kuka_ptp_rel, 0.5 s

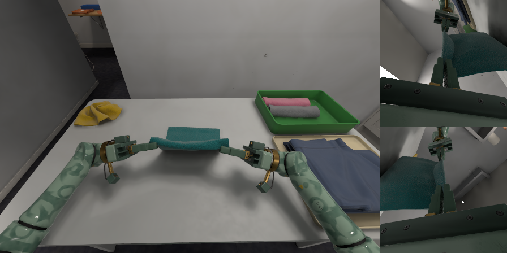R joints 18 30 -15 104 142 -69 -18, 466 -104 146, 18 98 12, -71 4 71, 4. L joints 25 32 -18 96 150 -78 -18, 481 115 148, 8 -99 12, 72 -3 -70, 5. Torso joints 236. Base. Head 0 45. Camera 192 0 522, 71 0 -71, 0 -100 0

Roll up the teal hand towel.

R: PTP_REL {A1 0.85, A2 -4.55, A3 3.14, A4 -3.24, A5 1.30, A6 -8.27, A7 -15.28}
R: GRIP(0.0)
L: PTP_REL {A1 1.05, A2 -4.56, A3 3.25, A4 -4.16, A5 1.59, A6 -9.04, A7 -14.74}
L: GRIP(6.1)
